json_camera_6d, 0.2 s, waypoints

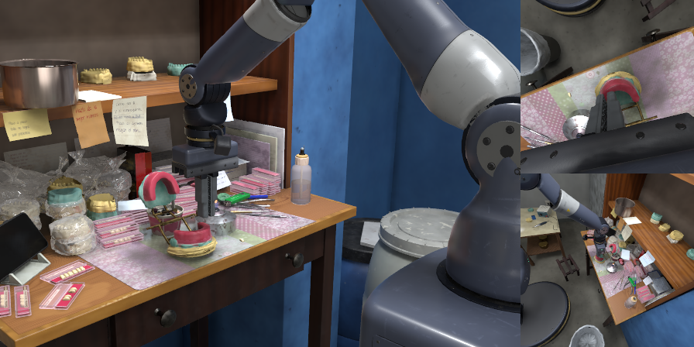R -96 64 1068, -1 96 28, -75 17 -64, 4. Camera 444, 1 -96 -28
{"arm": {"position": [-0.096, 0.064, 1.068], "rotation": [0.661, 0.216, -0.718, -0.750, 0.174, -0.638], "gripper": 0.004}}

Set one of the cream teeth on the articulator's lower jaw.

{"arm": {"position": [-0.099, 0.073, 1.059], "rotation": [0.724, 0.199, -0.660, -0.690, 0.192, -0.698], "gripper": 0.005}}
